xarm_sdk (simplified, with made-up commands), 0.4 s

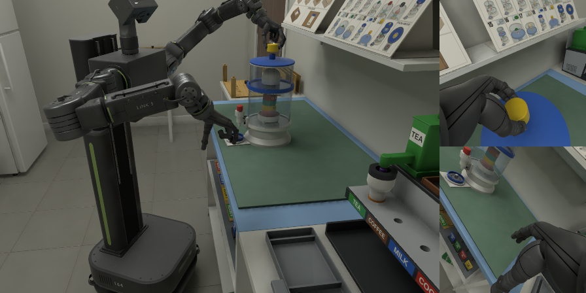R 501 -262 192, 0 1 -100, 67 74 0, 81, tips 13 -7 104, 20 86 105, 5 86 105, -9 34 55, -18 33 50. L 540 223 394, 14 -44 -89, -95 -30 0, 35, tips 12 -15 105, 20 -63 105, 5 -64 105, -9 -36 47, -18 -35 43. Base. Camera 814 -1079 603, -32 84 -43, 94 35 -1
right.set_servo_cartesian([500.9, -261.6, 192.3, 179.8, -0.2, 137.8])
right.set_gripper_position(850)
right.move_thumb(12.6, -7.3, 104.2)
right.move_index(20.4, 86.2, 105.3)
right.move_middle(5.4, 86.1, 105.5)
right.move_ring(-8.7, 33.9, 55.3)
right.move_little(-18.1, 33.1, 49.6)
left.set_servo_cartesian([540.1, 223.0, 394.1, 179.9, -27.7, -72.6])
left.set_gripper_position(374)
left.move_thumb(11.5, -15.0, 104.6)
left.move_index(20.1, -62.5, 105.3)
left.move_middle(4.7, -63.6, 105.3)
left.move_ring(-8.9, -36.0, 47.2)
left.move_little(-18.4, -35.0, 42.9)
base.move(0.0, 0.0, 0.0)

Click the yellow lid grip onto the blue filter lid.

right.set_servo_cartesian([501.1, -261.7, 192.3, 179.8, -0.2, 137.7])
right.set_gripper_position(847)
right.move_thumb(12.7, -7.5, 104.6)
right.move_index(20.3, 85.3, 105.4)
right.move_ring(-8.7, 34.1, 55.0)
right.move_little(-17.5, 33.1, 48.9)
left.set_servo_cartesian([541.8, 222.9, 383.0, 178.1, -25.2, -71.8])
left.set_gripper_position(217)
left.move_thumb(12.5, -32.0, 101.5)
left.move_index(18.4, -54.9, 103.6)
left.move_middle(5.5, -54.8, 103.0)
left.move_ring(-9.1, -36.2, 47.2)
left.move_little(-18.1, -35.0, 42.9)
